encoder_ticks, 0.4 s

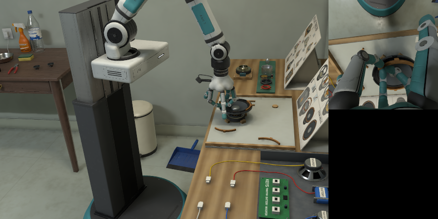R joints -13 33 124 0 23 -33, 472 96 82, 0 0 -100, 71 71 0, 6, tips 0 -11 132, 106 -34 135, 7 9 132, -7 9 132, -109 -35 133. Torso joints 748. Base. Camera 1082 -1312 863, -48 75 -45, 86 50 -9
1900,2422,3455,2053,2313,1678,6,0,-11,132,106,-34,135,7,9,132,-7,9,132,-109,-35,133,748,0,0,2048

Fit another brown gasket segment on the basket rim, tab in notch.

1901,2430,3451,2051,2310,1680,4,0,-10,132,106,-34,135,6,8,131,-6,9,132,-109,-35,133,748,0,0,2048
